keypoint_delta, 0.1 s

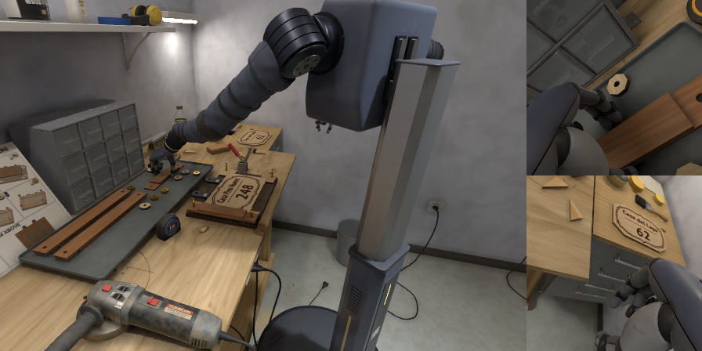R 309 423 1370, 0 100 0, -79 0 61, 18, tips 15 24 125, 15 69 126, 6 44 74, -9 40 66, -21 39 60. L -387 546 1088, 0 100 0, 97 0 -24, 52, tips 15 -13 124, 24 -80 125, 6 -80 126, -10 -40 66, -21 -39 60. Base. Camera 586, 2 45 90, 100 -4 0

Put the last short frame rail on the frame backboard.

R500500500503500497496500503t500500500i500499500m500500500l500500499 L499500500496500502505500499t500500500i500500500m500500500r500500500l500500500 B500500500
